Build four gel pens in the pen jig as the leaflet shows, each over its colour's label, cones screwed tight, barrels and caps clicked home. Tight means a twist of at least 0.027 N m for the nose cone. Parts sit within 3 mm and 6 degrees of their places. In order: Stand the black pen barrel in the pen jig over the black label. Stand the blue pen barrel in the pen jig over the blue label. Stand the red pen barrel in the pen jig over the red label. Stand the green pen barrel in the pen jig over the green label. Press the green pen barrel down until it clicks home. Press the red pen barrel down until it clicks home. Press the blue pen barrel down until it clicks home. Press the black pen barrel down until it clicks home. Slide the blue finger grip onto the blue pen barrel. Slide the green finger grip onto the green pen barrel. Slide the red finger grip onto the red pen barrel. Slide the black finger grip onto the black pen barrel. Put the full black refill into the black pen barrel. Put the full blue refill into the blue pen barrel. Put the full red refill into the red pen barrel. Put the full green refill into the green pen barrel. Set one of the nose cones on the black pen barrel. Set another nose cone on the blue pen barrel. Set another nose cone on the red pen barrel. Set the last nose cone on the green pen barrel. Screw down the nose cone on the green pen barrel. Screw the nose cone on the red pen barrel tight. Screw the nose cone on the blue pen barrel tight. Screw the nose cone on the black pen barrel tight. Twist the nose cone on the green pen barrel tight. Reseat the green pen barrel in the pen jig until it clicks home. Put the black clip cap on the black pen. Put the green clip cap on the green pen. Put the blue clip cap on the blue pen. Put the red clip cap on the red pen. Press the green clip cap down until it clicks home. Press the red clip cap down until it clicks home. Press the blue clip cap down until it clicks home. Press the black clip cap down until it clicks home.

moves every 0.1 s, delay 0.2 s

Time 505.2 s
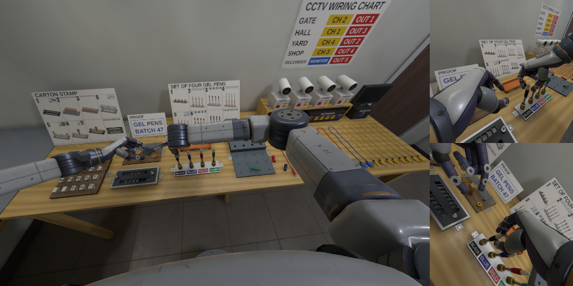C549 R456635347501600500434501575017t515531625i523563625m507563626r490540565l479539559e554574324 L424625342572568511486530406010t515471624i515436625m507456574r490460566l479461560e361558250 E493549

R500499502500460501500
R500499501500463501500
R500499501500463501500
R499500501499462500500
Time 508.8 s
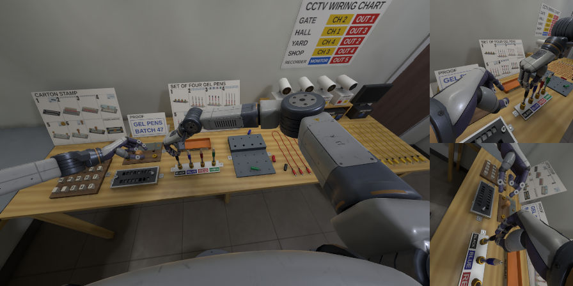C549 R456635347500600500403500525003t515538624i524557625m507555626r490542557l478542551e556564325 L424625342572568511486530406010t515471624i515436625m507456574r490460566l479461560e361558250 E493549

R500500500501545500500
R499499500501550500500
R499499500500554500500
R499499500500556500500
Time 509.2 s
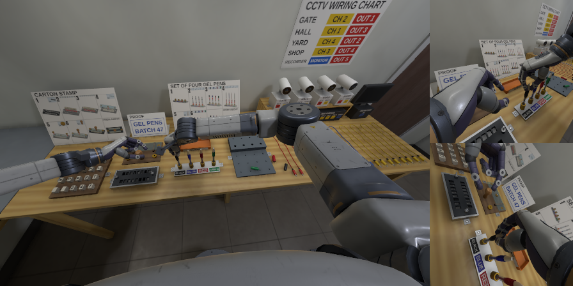C549 R456634347500600500438500579003t515538624i524557625m507555626r490542556l478542551e554573324 L424625342572568511486530406010t515471624i515436625m507456574r490460566l479461560e361558249 E493549

R499500500500558500500e451511491
R499500500500558499500
R499499501500557499500
R499499500500549499500m499496498r500501500e453508483
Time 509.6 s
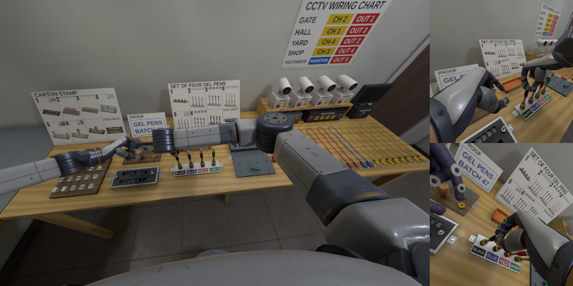C549 R456635347499600500513500599003t515538624i524556625m507555625r490542556l478542551e536578321 L424625342572568511486530406010t515471624i515436625m507456574r490460566l479461560e361558250 E493549

R500499500500528499500
R500499500500510499500
hold
hold
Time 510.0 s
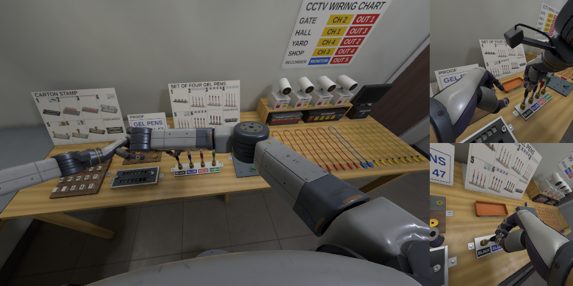C549 R456635347500600500554500584003t514538624i524556625m506555625r490543556l478542551e525581316 L424625342572568511486530406010t515471624i515436625m507456574r490460566l479461560e361558250 E493549

Rt502512496i499495498
Rt502513496i499494498
Rt502512496i499495498
Rt501505498i499498499m500498499
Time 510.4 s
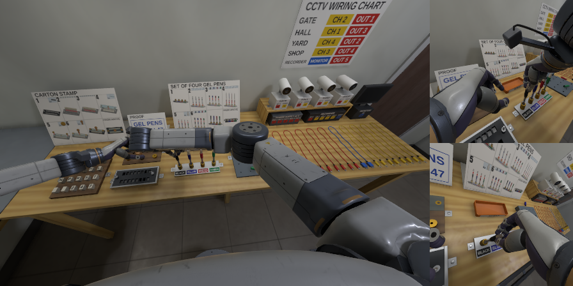C549 R455635347500600500554500584003t514538624i524556625m506555625r490543556l478542551e524581316 L424625342572568511486530406010t515471624i515436625m507456574r490460566l479461560e361558250 E493549

Rt500499500i500501500m500501500
Rt500497500i500503500m500503500
Rt500496500i500505500m500505500
Rt500495500i500505500m500507500r500498503l500499503
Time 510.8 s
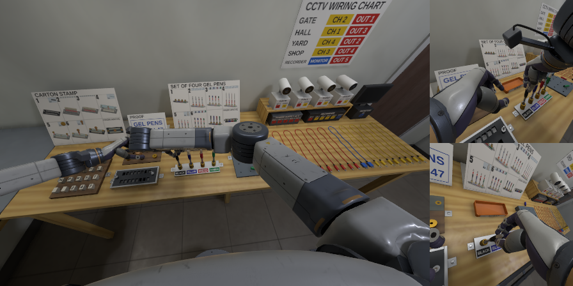C549 R455635347500600500554500584006t514536625i524557625m506555625r490543556l478542551e524581316 L424625342572568511486530406010t515471624i515436625m507456574r490460566l479461560e361558250 E493549

Rt501496500r500497504
Rt501498500r500498506l501498506
R500501500500499500500l501499503
R500501500500482500500l500500503
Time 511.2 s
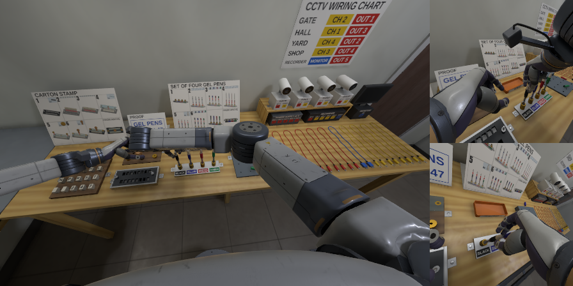C549 R455634347500600500554500584017t515530625i524562625m506562625r490540560l478541554e524580316 L424625342572568511486530406010t515471624i515436625m507456574r490460566l479461560e361558250 E493549

R500500500500461500500r500500502l500500502e535491515
R502500500500447500500r500500502
R502500500500444500500r500500502
R501500500499443500500r500500502l501500501e550488511
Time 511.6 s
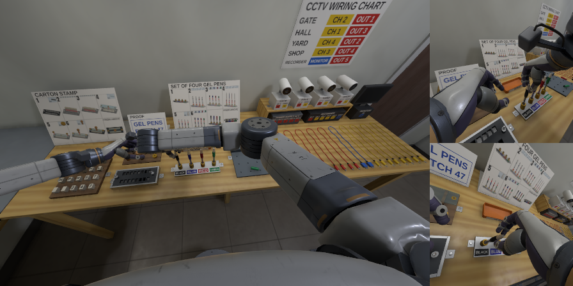C549 R455634347500600500522500597017t515530624i524562625m506563625r490540564l478540558e531579319 L424625342572568511487530406010t515471624i515436625m507456574r490460566l479461560e361558250 E493549

R500499500499443500500
R500499500500446501500e538487505
R500500500500449501500e530485503
R501499501499454501500e517481503
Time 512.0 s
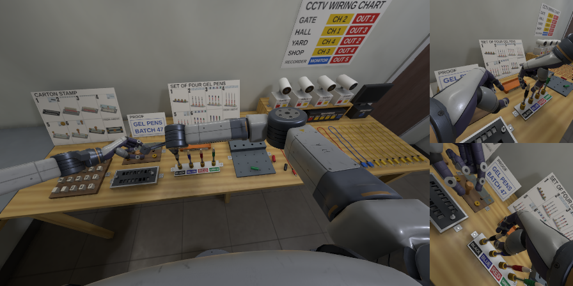C549 R456635347502600500446501584017t515530625i524563625m506563625r490540566l479540559e549574324 L424625342572568511486530406010t515471624i515436625m507456574r490460566l479461560e361558249 E493549

R501499502499459501500
R499499502500463501500
R499500502500464501500
R500500501499463501500
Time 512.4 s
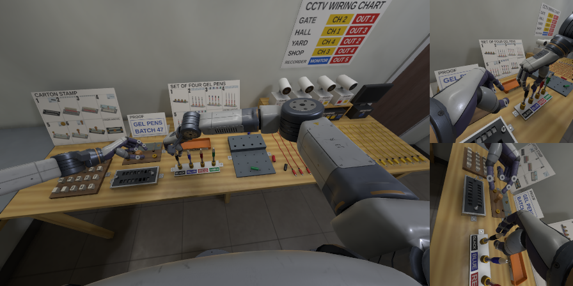C549 R456635347501600500407501537017t515530625i524563625m506563625r490540566l479540559e557568325 L424625342572568511486530406010t515471624i515436625m507456574r490460566l479461560e361558250 E493549

R500500501499462501500e488515497
R499500500500460500500
R498499500500455500500
R499500500500452500500
